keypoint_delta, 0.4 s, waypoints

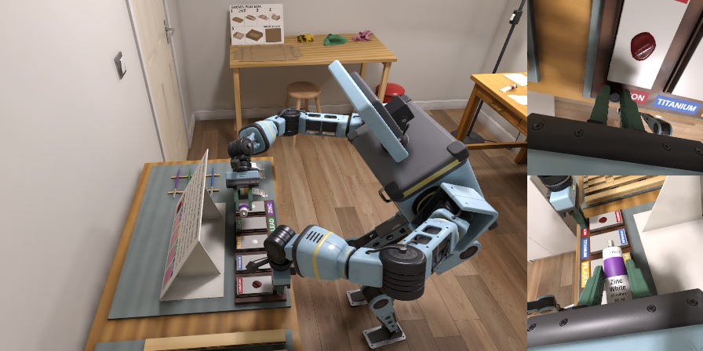R -77 829 860, 6 61 -79, -100 0 -7, 33. L 38 937 621, 1 100 0, -7 0 100, 17. Base. Camera 972, -1 63 78, 100 1 0

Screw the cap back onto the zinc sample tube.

R500500500495500499504500500 L493460500500499509507502519
